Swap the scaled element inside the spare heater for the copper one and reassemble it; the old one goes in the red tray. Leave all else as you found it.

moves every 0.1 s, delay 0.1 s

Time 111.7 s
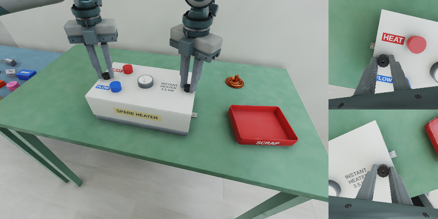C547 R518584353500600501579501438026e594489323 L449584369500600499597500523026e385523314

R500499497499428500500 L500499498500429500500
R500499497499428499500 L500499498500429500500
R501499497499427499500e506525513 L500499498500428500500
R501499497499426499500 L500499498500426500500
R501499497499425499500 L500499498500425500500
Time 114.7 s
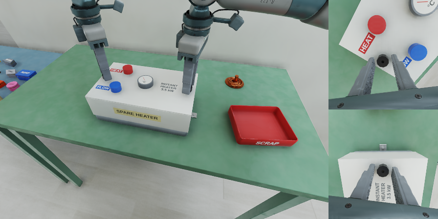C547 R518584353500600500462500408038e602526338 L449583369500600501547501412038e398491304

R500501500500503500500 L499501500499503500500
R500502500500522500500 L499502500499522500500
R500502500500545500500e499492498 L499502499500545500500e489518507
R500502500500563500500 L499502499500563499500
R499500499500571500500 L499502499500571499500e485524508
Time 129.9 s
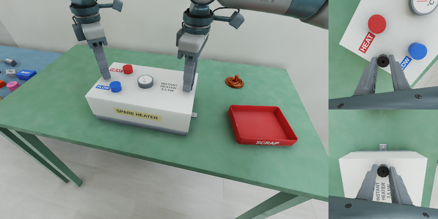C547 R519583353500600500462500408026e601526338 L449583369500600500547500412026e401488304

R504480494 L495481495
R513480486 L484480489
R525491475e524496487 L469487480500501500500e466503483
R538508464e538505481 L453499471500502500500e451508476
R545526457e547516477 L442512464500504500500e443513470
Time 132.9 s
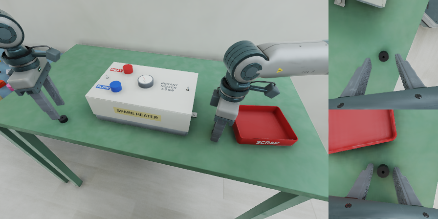C547 R543614330501600500461500408045e627544326 L410600345500600500514500401055e356515282

L551447508500559500500e531479526
L561458510500564500500e537483534
L567467511500566500500e542487539
L571475510500566500500e545492542
L572480510500565500500e548497543
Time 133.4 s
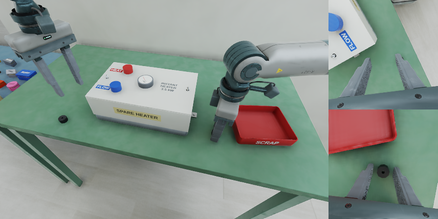C547 R543614331501600500461500408045e627544326 L430579349500600500436500423055e368506292

L568485510500562499500e546501540
L560490509500557499500e543505536
L544499506500550499500e531509528
L528507503500541499500
L513508501501527500500
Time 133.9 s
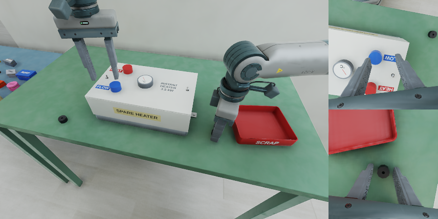C547 R543614330501600500461500408045e627544326 L456574353500600499400500498055e385505307

L505505500501514500500
hold
hold
R500499499
hold
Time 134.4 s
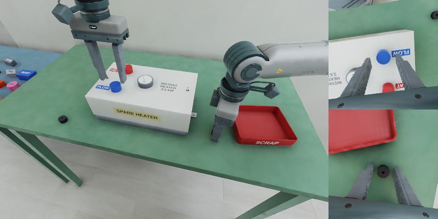C547 R543614330500600500461500408045e627544326 L460576354500600500403500522055e388508310

hold
hold
L498500499
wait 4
L500505498
L500511498
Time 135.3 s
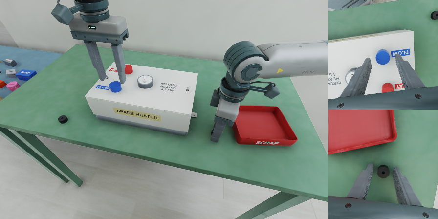C547 R543614330500600500461500408045e627544326 L460576354500600500402500522055e387508310

L500516498
L500518499
L500516499500501499500
L500512499
L499508499
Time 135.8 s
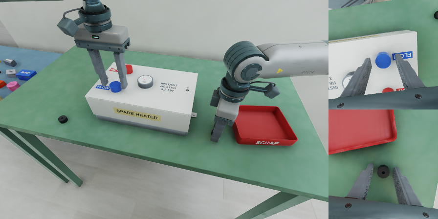C547 R543614330500600500461500408045e627544326 L460582354500600500403500522055e387511311

L499504499500500500500
hold
hold
L500499499500500500460
L500499499500500500460
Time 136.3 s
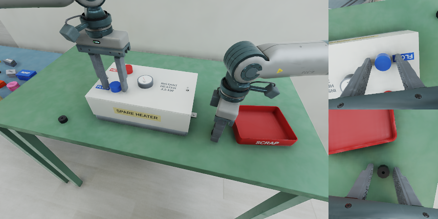C547 R543614330500600500461500408045e627544326 L460585354500600500403500523055e386513311

L500499499500500500460
L499499499500500500490
L499499499500500500490
L499499499500500500490
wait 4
R499489499 L499492499
R499477499 L499484499
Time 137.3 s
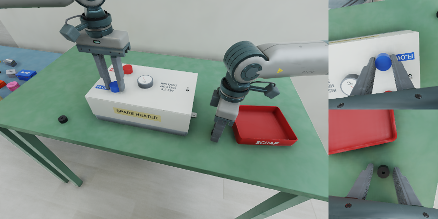C547 R543614330500600500461500408045e627544326 L460585354500600500403500523034e386513311

R496457501500503500500 L499472499
R492441503500507500500e492466501 L498465498e503483493
R483431510500513500500e482458506 L492467495e498484490
R472429516500519500510e470455512 L482474490e488488485
R458438525500525500500e456458520 L464489481
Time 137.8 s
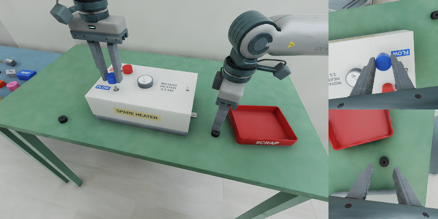C547 R541597332500600500455500411045e625534326 L459575354500600500403500523034e387507309

R446450532500529500500e446463525 L448503473
R436466538500533500500e436469528 L435517468
R431477541500536500500 L431528466
R429486542501538500500 L438543468
R429490543501539500500 L450558473
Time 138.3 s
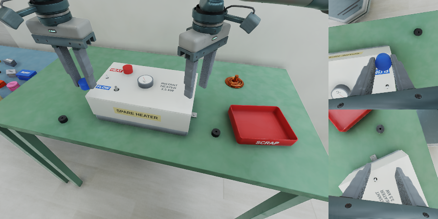C547 R520578345500600499423500436055e603519336 L439576344500600500403500523034e369510296

R430492544501539500500 L466570481e468542483
R430493545501538500500 L479575488e480540494
R430493545502536501500 L490568493e489534501
R430495544502533501500 L496556496e495528505
R434497542502529501500 L499539497
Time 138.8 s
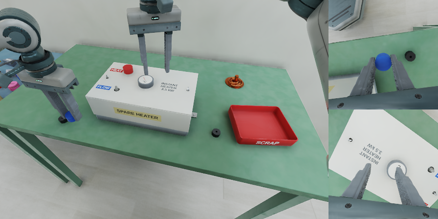C547 R490574364501600499401501486055e572514343 L425604336500600499403500523034e356526288

R440500538502525501500 L501524498
R455506529502519501500 L501512499
R472511519502513501500
R487510510501507501500
hold
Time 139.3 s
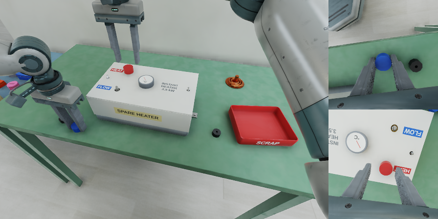C547 R468575378501600499402501520055e545515344 L425614336500600500403500523034e355532290

hold
hold
R501500499
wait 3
R503500500
hold
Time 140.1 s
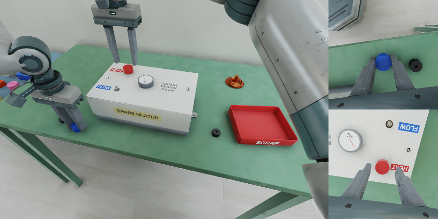C547 R466576379500600500402500522055e544516344 L424614336500600500403500523034e355532290

hold
hold
hold
R501504499
R501510499
R502516499
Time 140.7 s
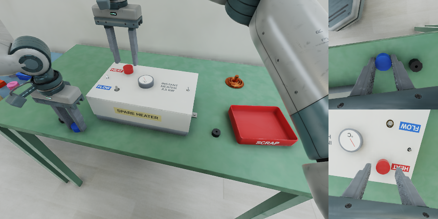C547 R466577379500600500402500522055e544516344 L424614336500600500403500523034e355532290

R502518499
R501515499
R501511499e498503501
R501507499e496502501
R501504499
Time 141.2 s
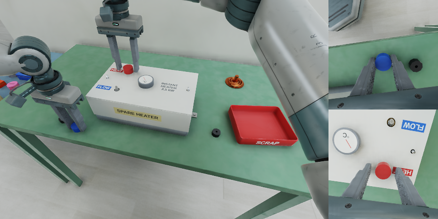C547 R467584379500600500402500522055e545519345 L424614336500600500403500523034e355532289

hold
hold
hold
R501499499500501500460 L501502499500500500521
R501499499500501500460
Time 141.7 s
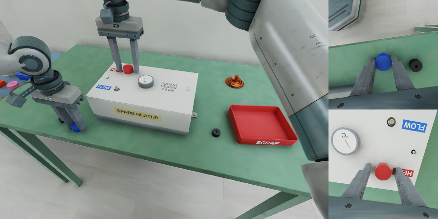C547 R467584379500600500402500522055e545519345 L424614336500600500403500523040e355532290

R501499499500500500460
R501499499500500500490
R501499499500500500490
R501499499500500500490
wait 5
L502499500
L503499500
hold
hold
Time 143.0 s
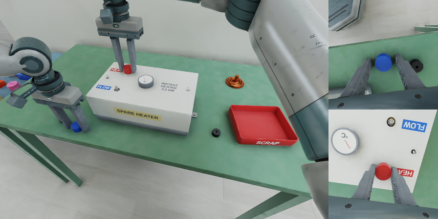C547 R467585379500600500403500523034e545519345 L425615336500600499403500523055e355532290

hold
R501492499
R501484499
R501472499
R502462498 L501497499
R507448498 L501488499
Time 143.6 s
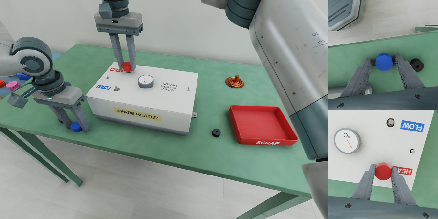C547 R466581379500600500403500523034e544517344 L425615336500600499403500523055e355532290

R513435497 L502475499500500500520
R527432494 L504455500
R543441491 L507438502e508469498
R560462488 L518428506e516461504
R573484487e569490496 L530427512
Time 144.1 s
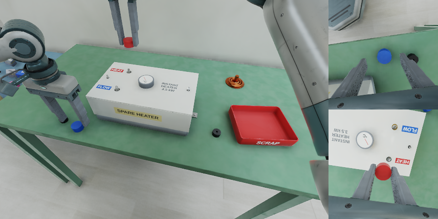C547 R474557378500600500403500522034e549506340 L426603336501600500403501523075e356527289

R579506486e578501496 L547440519
R580521486 L561456525
R578531485 L572470529
R576538485 L577478531e568480548
R573542485 L579482532e572483545
